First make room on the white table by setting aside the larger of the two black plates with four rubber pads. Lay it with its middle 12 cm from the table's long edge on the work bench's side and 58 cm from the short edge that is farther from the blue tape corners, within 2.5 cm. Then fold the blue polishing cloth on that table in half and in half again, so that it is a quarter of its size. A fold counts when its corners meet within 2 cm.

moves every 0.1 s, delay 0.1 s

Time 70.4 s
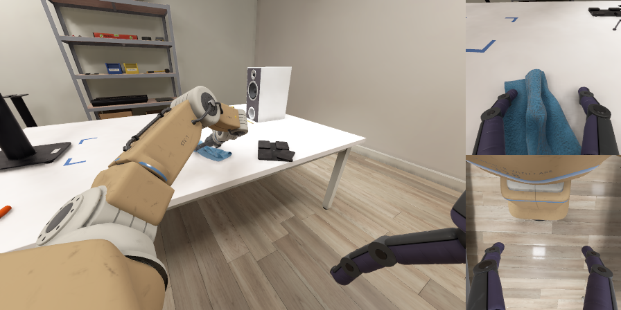C528 R534545256485599493454500589126t500426646i500574647e553500208 L467588441452557567581500558118t500572647i500438650e476524352

L500500499i500476489
L501498499i500489493
L501498500i500510505
L501498500i500517509
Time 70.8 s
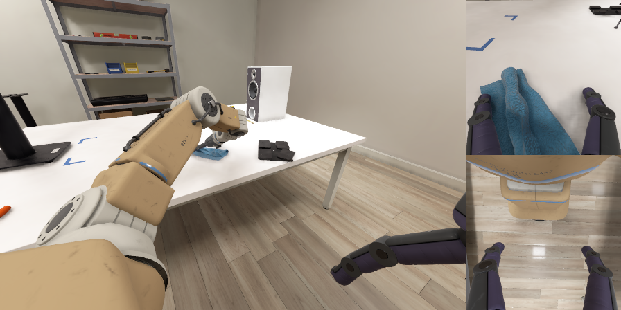C528 R534545256485599493454500589126t500426646i500574647e553500208 L467589441453558567581499558126t500575646i500410638e477524351

Li500516508
L501498499i500511505
L501498500i500509504
L501498500i500508503
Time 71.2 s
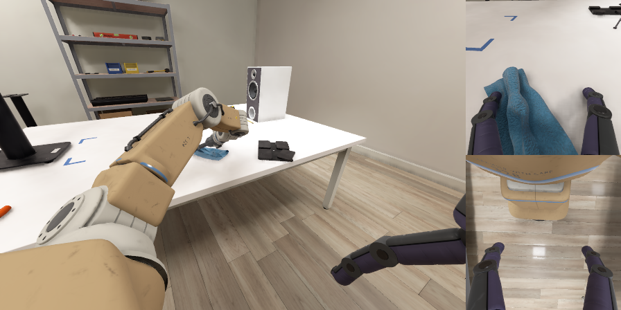C528 R534545256485599493454500589126t500426646i500574647e553500208 L468589441453558567581499558126t500574646i500422645e477524351

L501499500i500507503
Li500506502
L501499500
Li500505502
